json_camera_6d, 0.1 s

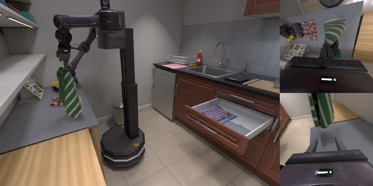R -592 -44 1148, 32 68 -66, -94 15 -31, 59. L -490 -166 893, -26 77 59, 24 64 -73, 2. Base. Camera 1356, -2 -92 -39
{"right": {"position": [-0.592, -0.044, 1.148], "rotation": [0.110, -0.717, -0.688, -0.940, 0.150, -0.307], "gripper": 0.059}, "left": {"position": [-0.490, -0.166, 0.893], "rotation": [0.935, 0.044, 0.351, 0.243, 0.640, -0.729], "gripper": 0.002}, "base": [0.000, 0.000, 0.000]}

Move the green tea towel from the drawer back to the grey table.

{"right": {"position": [-0.586, -0.043, 1.144], "rotation": [0.112, -0.718, -0.687, -0.937, 0.155, -0.314], "gripper": 0.059}, "left": {"position": [-0.490, -0.166, 0.893], "rotation": [0.935, 0.045, 0.351, 0.242, 0.641, -0.729], "gripper": 0.004}, "base": [0.000, 0.000, 0.000]}
